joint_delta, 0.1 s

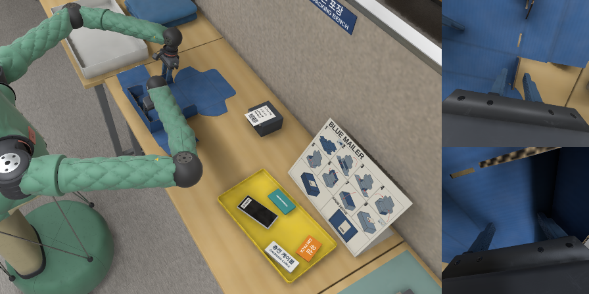R joints 90 30 -100 112 -91 66 -11, 664 55 17, -1 26 -97, -100 -4 0, 90. L joints 83 42 -84 95 -83 100 -124, 783 202 61, -26 -2 -97, -4 100 -1, 34. Torso joints 537. Base. Camera 285 -1200 1421, 30 53 -79, 87 -49 1

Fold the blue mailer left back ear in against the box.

R494498494496492497498500 L494499497498494496496496 T499 B500500500
